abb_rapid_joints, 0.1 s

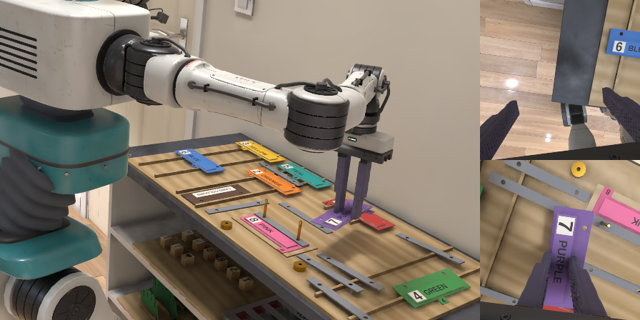R joints 88 90 -88 107 88 -91 17, 362 -494 890, 0 -4 -100, 0 100 -4, 27. L joints 101 46 -91 113 -80 93 -112, 410 180 953, 0 0 -100, 0 -100 0, 128. Torso joints 323. Base. Camera -705 -971 1399, 77 54 -35, 61 -79 11
T_ROB_R: MoveAbsJ [88.1,90.2,-87.9,107.1,87.6,-90.9,17.0], vmax, fine, tool0;
T_ROB_R: g_MoveTo 27.4;
T_ROB_L: MoveAbsJ [100.7,45.6,-90.7,112.8,-80.4,93.5,-112.4], vmax, fine, tool0;
T_ROB_L: g_MoveTo 128.0;
Set_torso [322.8];
Set_base [0.0,0.0,0.0];

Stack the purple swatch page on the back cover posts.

T_ROB_R: MoveAbsJ [88.4,91.9,-87.3,114.1,89.1,-91.9,47.8], vmax, fine, tool0;
T_ROB_R: g_MoveTo 19.5;
T_ROB_L: MoveAbsJ [101.2,45.6,-90.4,112.7,-79.8,94.0,-112.4], vmax, fine, tool0;
Set_torso [317.9];
